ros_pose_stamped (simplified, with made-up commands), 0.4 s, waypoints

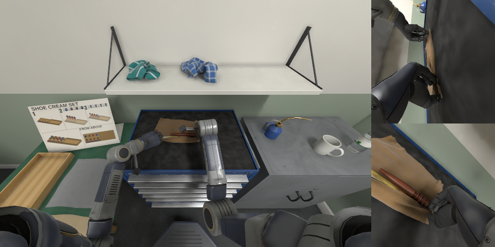R 562 -72 979, 2 0 -100, 100 0 2, 8, tips 15 36 124, 21 59 125, 4 60 125, -12 55 122, -28 57 109. L 537 178 976, 70 13 -70, -31 94 -14, 28, tips 14 -25 124, 21 -68 125, 4 -68 125, -12 -69 122, -27 -71 109. Base. Head 0 46. Camera 114 1 1549, 70 0 -72, 0 -100 0
right_pose: {position: {x: 0.5622, y: -0.0718, z: 0.9794}, orientation: {x: 0.708, y: 0.706, z: 0.006, w: 0.008}}
right_gripper: {position: 0.0082}
right_thumb: {thumb_x: 0.0152, thumb_y: 0.0363, thumb_z: 0.1236}
right_index: {index_x: 0.0209, index_y: 0.0587, index_z: 0.1252}
right_middle: {middle_x: 0.0045, middle_y: 0.0604, middle_z: 0.1246}
right_ring: {ring_x: -0.0124, ring_y: 0.0551, ring_z: 0.1216}
right_little: {little_x: -0.0280, little_y: 0.0569, little_z: 0.1090}
left_pose: {position: {x: 0.5367, y: 0.1783, z: 0.9758}, orientation: {x: -0.170, y: 0.906, z: -0.002, w: 0.388}}
left_gripper: {position: 0.0280}
left_thumb: {thumb_x: 0.0144, thumb_y: -0.0253, thumb_z: 0.1242}
left_index: {index_x: 0.0212, index_y: -0.0684, index_z: 0.1253}
left_middle: {middle_x: 0.0037, middle_y: -0.0682, middle_z: 0.1253}
left_ring: {ring_x: -0.0122, ring_y: -0.0687, ring_z: 0.1219}
left_little: {little_x: -0.0271, little_y: -0.0706, little_z: 0.1095}
base: {forward: 0.0000, left: 0.0000, turn_left: 0.000}
head: {pan: 0.002, tilt: 0.798}

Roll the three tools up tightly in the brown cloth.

right_pose: {position: {x: 0.5632, y: -0.0701, z: 0.9777}, orientation: {x: 0.708, y: 0.706, z: 0.005, w: 0.008}}
right_gripper: {position: 0.0101}
right_thumb: {thumb_x: 0.0152, thumb_y: 0.0353, thumb_z: 0.1236}
right_index: {index_x: 0.0209, index_y: 0.0597, index_z: 0.1252}
right_middle: {middle_x: 0.0045, middle_y: 0.0603, middle_z: 0.1247}
right_ring: {ring_x: -0.0125, ring_y: 0.0550, ring_z: 0.1216}
left_pose: {position: {x: 0.5372, y: 0.1781, z: 0.9740}, orientation: {x: -0.170, y: 0.906, z: -0.003, w: 0.388}}
left_gripper: {position: 0.0284}
left_thumb: {thumb_x: 0.0165, thumb_y: -0.0253, thumb_z: 0.1252}
left_index: {index_x: 0.0211, index_y: -0.0685, index_z: 0.1253}
left_middle: {middle_x: 0.0037, middle_y: -0.0683, middle_z: 0.1253}
left_ring: {ring_x: -0.0122, ring_y: -0.0679, ring_z: 0.1218}
left_little: {little_x: -0.0271, little_y: -0.0707, little_z: 0.1095}
base: {forward: 0.0002, left: 0.0000, turn_left: 0.000}
